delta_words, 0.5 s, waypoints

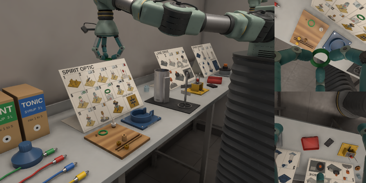R 776 85 1446, 0 100 0, -85 0 -53, 142, tips 0 -82 147, 71 41 147, -71 41 147. L -119 134 817, 0 100 1, -36 -1 93, 32, tips 0 26 132, 21 -12 132, -20 -11 132. Base. Camera 458, 0 32 95, 100 1 0

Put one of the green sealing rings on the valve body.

R left 1 down 1 away 3 tipaway 0 L left 2 down 1 away 3 tipaway 0 close 2t500500499i499500499m502500500 B530511379
